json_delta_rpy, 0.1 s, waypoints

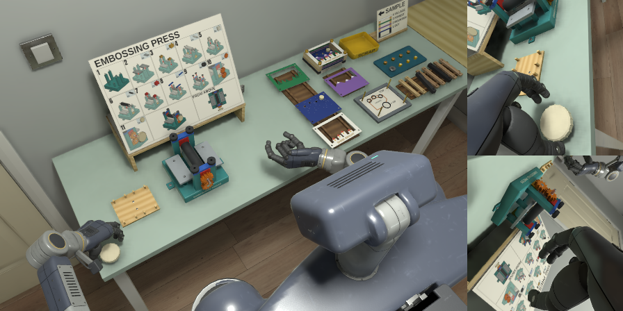R 501 -209 150, 100 4 1, -4 99 -9, 47, tips 15 15 124, 24 78 126, 7 78 125, -10 40 66, -21 39 59. L 492 358 50, 0 0 -100, -50 87 0, 68, tips 15 -5 124, 24 -88 126, 6 -88 126, -10 -40 66, -22 -39 59. Base. Camera -83 301 1124, 50 -30 -81, -52 -86 0

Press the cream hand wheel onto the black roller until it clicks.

{"right": {"position": {"x": 0.1, "y": 0.2, "z": 0.0}, "thumb": {"thumb_x": -0.1, "thumb_y": 0.2, "thumb_z": 0.0}, "index": {"index_x": -0.1, "index_y": 0.6, "index_z": 0.1}, "middle": {"middle_x": 0.0, "middle_y": -0.1, "middle_z": 0.0}, "ring": {"ring_x": -0.1, "ring_y": 0.0, "ring_z": -0.6}, "little": {"little_x": 0.2, "little_y": 0.3, "little_z": -0.4}}, "left": {"position": {"x": 0.1, "y": 0.8, "z": -13.7}, "rotation": {"roll": 0.0, "pitch": 0.0, "yaw": -0.2}, "thumb": {"thumb_x": 0.1, "thumb_y": -0.7, "thumb_z": 0.7}, "index": {"index_x": -0.1, "index_y": 0.1, "index_z": -0.1}, "middle": {"middle_x": 0.0, "middle_y": -0.2, "middle_z": 0.0}, "ring": {"ring_x": 0.0, "ring_y": 0.1, "ring_z": 0.0}, "little": {"little_x": 0.3, "little_y": 0.0, "little_z": -0.3}}, "base": {"forward": 0.3, "left": 0.8, "turn_left": 0.0}}
